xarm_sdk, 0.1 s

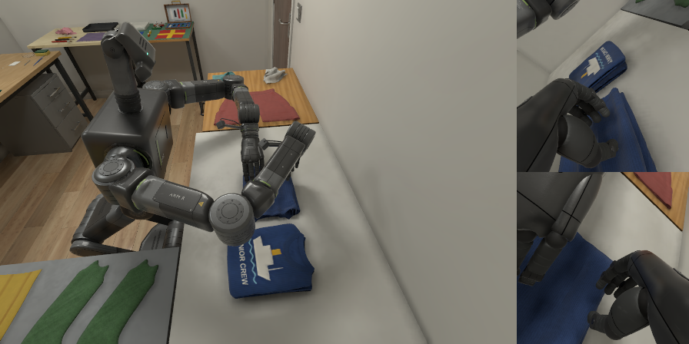R 532 -70 78, 0 -21 -98, -1 98 -21, 33, tips 15 23 124, 21 71 126, 4 71 125, -12 71 122, -27 73 110. L 396 -73 79, 1 -24 -97, 0 97 -24, 33, tips 15 -23 124, 21 -71 125, 4 -71 125, -12 -71 121, -28 -73 109. Base. Camera 403 -666 709, 3 70 -72, 100 -7 -2
right.set_servo_cartesian([532.5, -70.4, 77.8, -167.9, 0.0, -179.7])
right.set_gripper_position(288)
right.move_thumb(14.7, 23.1, 124.2)
right.move_index(20.9, 70.6, 125.7)
right.move_middle(4.0, 70.6, 125.5)
right.move_ring(-12.3, 71.1, 121.7)
right.move_little(-27.5, 73.3, 109.6)
left.set_servo_cartesian([396.0, -72.7, 78.6, -165.9, 0.4, -179.7])
left.set_gripper_position(289)
left.move_thumb(14.7, -23.1, 124.2)
left.move_index(21.4, -70.7, 125.5)
left.move_middle(3.7, -70.8, 125.5)
left.move_ring(-12.2, -71.0, 121.5)
left.move_little(-27.6, -73.3, 109.2)
base.move(0.0, 0.0, 0.0)

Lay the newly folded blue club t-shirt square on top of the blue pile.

right.set_servo_cartesian([534.7, -34.1, 72.6, -170.1, -0.3, -179.7])
right.set_gripper_position(296)
right.move_thumb(14.7, 22.5, 124.2)
right.move_index(20.9, 70.7, 125.6)
right.move_middle(4.0, 71.2, 125.5)
right.move_ring(-12.3, 71.7, 121.7)
right.move_little(-27.0, 73.7, 109.6)
left.set_servo_cartesian([393.6, -36.1, 72.8, -167.5, 0.0, -179.7])
left.set_gripper_position(298)
left.move_thumb(14.7, -22.1, 124.2)
left.move_middle(3.7, -70.4, 125.4)
left.move_ring(-12.2, -71.2, 121.6)
left.move_little(-27.6, -73.8, 109.1)
base.move(-0.1, 0.0, 0.0)
